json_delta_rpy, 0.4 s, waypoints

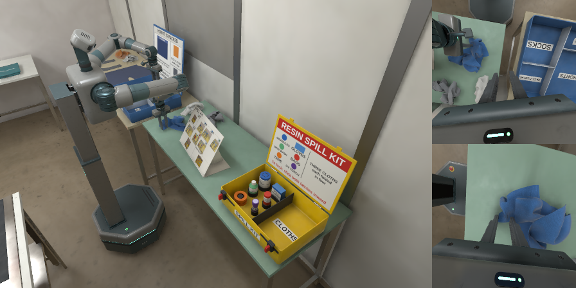R 458 19 877, 0 0 -100, 100 4 0, 32. L 542 222 1128, 0 0 -100, -28 96 0, 32. Base. Camera -176 -1662 2094, 43 65 -63, 82 -57 -4

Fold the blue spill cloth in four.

{"right": {"position": {"x": -0.3, "y": 0.3, "z": -7.6}, "rotation": {"roll": 0.2, "pitch": 0.1, "yaw": -0.1}}, "left": {"position": {"x": -0.1, "y": -0.1, "z": 0.0}, "rotation": {"roll": -0.2, "pitch": 0.0, "yaw": -0.4}}, "base": {"forward": -0.1, "left": 0.5, "turn_left": 0.0}}
